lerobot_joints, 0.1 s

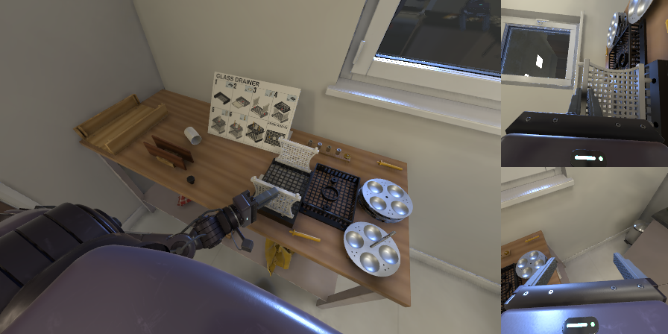R joints 67 122 -54 136 -56 -16 -47, 411 -498 357, 69 -34 -64, -43 -90 1, 110. L joints -15 61 -50 130 37 3 118, 411 104 189, 86 -51 0, 0 0 -100, 11. Torso joints 780. Base. Head 27 50. Camera 121 33 667, 57 29 -77, 45 -89 0
{"right_j1.pos": 67.1, "right_j2.pos": 122.5, "right_j3.pos": -54.3, "right_j4.pos": 135.5, "right_j5.pos": -56.0, "right_j6.pos": -15.9, "right_j7.pos": -47.2, "right_grip.pos": 100, "left_j1.pos": -15.1, "left_j2.pos": 60.8, "left_j3.pos": -50.0, "left_j4.pos": 129.8, "left_j5.pos": 37.3, "left_j6.pos": 3.5, "left_j7.pos": 117.8, "left_grip.pos": 10, "t1.pos": 780.5, "forward.pos": 0.0, "left.pos": 0.0, "turn_left.pos": 0.0, "pan.pos": 26.6, "tilt.pos": 50.4}

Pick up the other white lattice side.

{"right_j1.pos": 67.1, "right_j2.pos": 122.5, "right_j3.pos": -54.3, "right_j4.pos": 135.5, "right_j5.pos": -56.0, "right_j6.pos": -15.9, "right_j7.pos": -47.2, "right_grip.pos": 100, "left_j1.pos": -14.9, "left_j2.pos": 60.2, "left_j3.pos": -50.1, "left_j4.pos": 129.2, "left_j5.pos": 37.1, "left_j6.pos": 3.7, "left_j7.pos": 117.7, "left_grip.pos": 0, "t1.pos": 780.5, "forward.pos": 0.0, "left.pos": 0.0, "turn_left.pos": 0.0, "pan.pos": 26.5, "tilt.pos": 50.4}
